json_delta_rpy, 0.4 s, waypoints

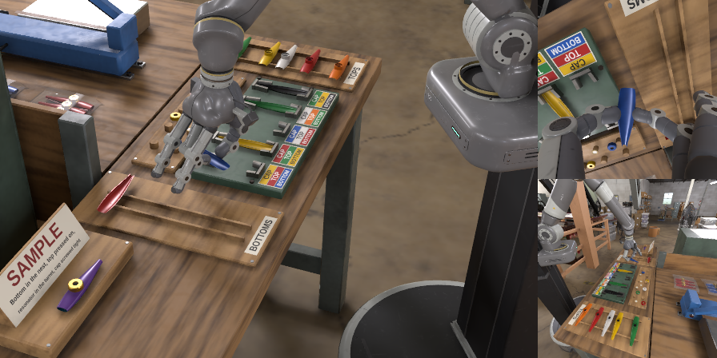R 590 -67 50, 8 -1 -100, 86 51 6, 17, tips 0 -22 158, 30 111 168, 0 18 160, -30 110 168. Base. Camera 789 1213 976, -19 -78 -60, -97 23 1

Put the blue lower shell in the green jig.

{"arm": {"position": {"x": -56.5, "y": -21.5, "z": -12.0}, "rotation": {"roll": -0.3, "pitch": 0.2, "yaw": 25.3}, "grip": 0.01, "thumb": {"thumb_x": 0.0, "thumb_y": 0.8, "thumb_z": -0.7}, "index": {"index_x": 0.0, "index_y": 0.8, "index_z": -0.7}, "middle": {"middle_x": 0.0, "middle_y": -3.0, "middle_z": -1.2}, "ring": {"ring_x": 0.0, "ring_y": -0.1, "ring_z": 0.1}}}
